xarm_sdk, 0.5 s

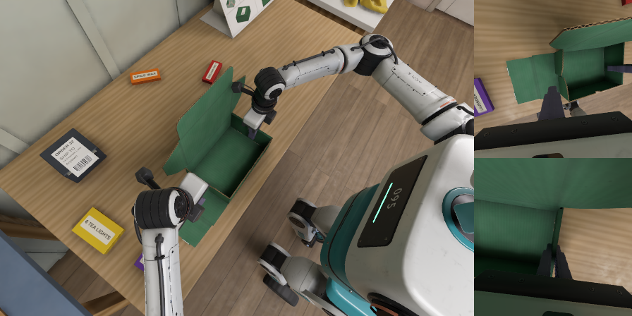R 496 -108 40, 1 0 -100, 5 -100 0, 9. L 475 195 115, 2 -32 -95, 4 -95 32, 0. Base. Camera 354 276 743, 17 -36 -92, -79 -60 9
right.set_servo_cartesian([495.7, -108.1, 40.1, -180.0, -0.3, 2.8])
right.set_gripper_position(58)
left.set_servo_cartesian([474.8, 195.3, 114.8, 161.5, -0.4, 2.7])
left.set_gripper_position(0)
base.move(0.0, 0.0, 0.0)

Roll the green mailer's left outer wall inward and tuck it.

right.set_servo_cartesian([495.9, -110.3, 40.1, -177.5, -0.3, 2.8])
right.set_gripper_position(0)
left.set_servo_cartesian([475.5, 310.6, 93.3, 157.2, -0.1, 2.7])
left.set_gripper_position(3)
